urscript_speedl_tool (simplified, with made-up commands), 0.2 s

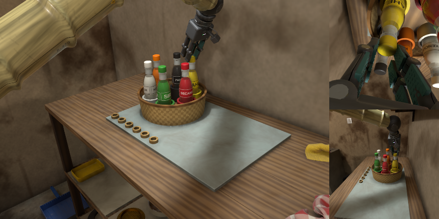R 80 332 1132, -28 87 42, -82 1 -57, 28. Camera 581, -3 45 89, 100 6 0

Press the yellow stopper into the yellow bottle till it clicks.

speedl(in_tool([-0.025, -0.002, -0.043, 0.00, 0.00, 0.00]), a=5)
rq_move(255)
